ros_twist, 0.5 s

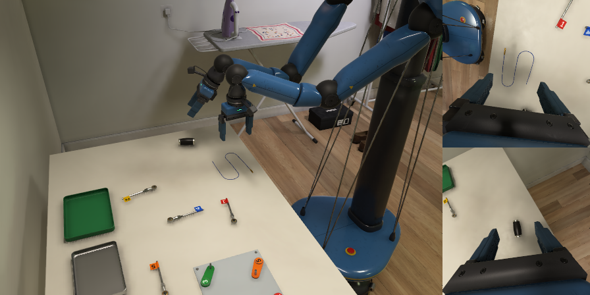R 700 -252 167, 54 -20 -82, -34 -94 0, 75. L 614 -17 161, 0 0 -100, 100 3 0, 94. Base. Camera 1126 1072 888, -32 -77 -55, -92 39 -1

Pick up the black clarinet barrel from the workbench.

right_twist: {linear: {x: -0.002, y: -0.001, z: -0.090}, angular: {x: 0.00, y: 0.00, z: 0.00}}
right_gripper: {position: 0.075}
left_twist: {linear: {x: 0.001, y: -0.002, z: -0.090}, angular: {x: 0.00, y: 0.00, z: 0.00}}
left_gripper: {position: 0.094}
cmd_vel: {linear: {x: 0.000, y: 0.000}, angular: {z: 0.000}}
